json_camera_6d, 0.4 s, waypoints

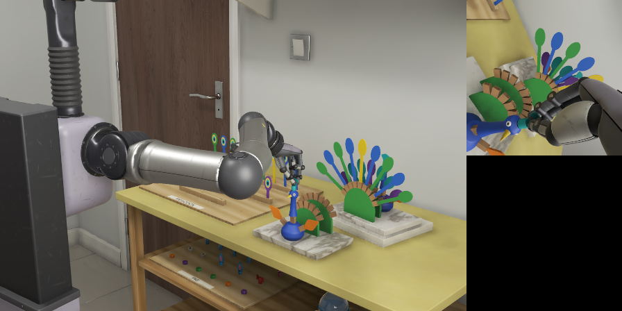R 153 63 1559, 30 94 19, 66 -35 67, 0, tips 12 35 104, 20 43 105, 6 43 105, -8 36 47. Base. Camera 660, -1 -96 -27
{"arm": {"position": [0.153, 0.063, 1.559], "rotation": [-0.690, 0.068, 0.721, 0.661, -0.347, 0.665], "gripper": 0.000, "thumb": [0.012, 0.035, 0.104], "index": [0.020, 0.043, 0.105], "middle": [0.006, 0.043, 0.105], "ring": [-0.008, 0.036, 0.047]}, "base": [0.000, 0.000, 0.000]}

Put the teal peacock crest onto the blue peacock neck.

{"arm": {"position": [0.154, 0.061, 1.557], "rotation": [-0.691, 0.067, 0.719, 0.662, -0.340, 0.668], "gripper": 0.000, "thumb": [0.019, 0.070, 0.080], "index": [0.014, 0.023, 0.094], "middle": [0.002, 0.023, 0.091], "ring": [-0.008, 0.036, 0.047]}, "base": [0.000, 0.000, 0.000]}
